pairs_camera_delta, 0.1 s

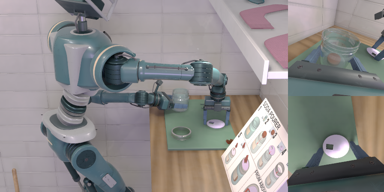R 326 118 1952, 1 90 43, 100 3 -9, 86. L 180 30 2094, 92 9 39, 32 40 -86, 84. Base. Camera 961, -1 -91 -42

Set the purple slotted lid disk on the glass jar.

R: position x=+0 y=+0 z=+0 rotation rx=+0.0 ry=+0.0 rz=-0.1 grip=-11 | L: position x=+0 y=+0 z=+0 rotation rx=+0.0 ry=-0.1 rz=+0.0 grip=-10 | base forward=+0 left=+0 turn_left=+0.0
